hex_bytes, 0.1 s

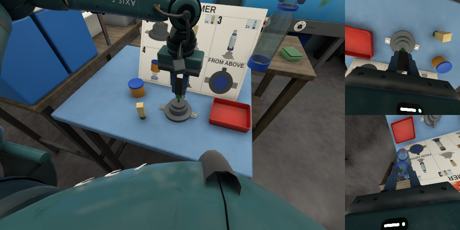R 266 85 404, -1 100 0, -94 0 34, 29. L 21 301 343, 0 100 0, -95 0 31, 21. Base. Head 14 51. Camera 1170, 0 78 62, 100 0 0

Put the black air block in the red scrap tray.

800800800800800800D867DF7547D6800800800EAA800800800800800
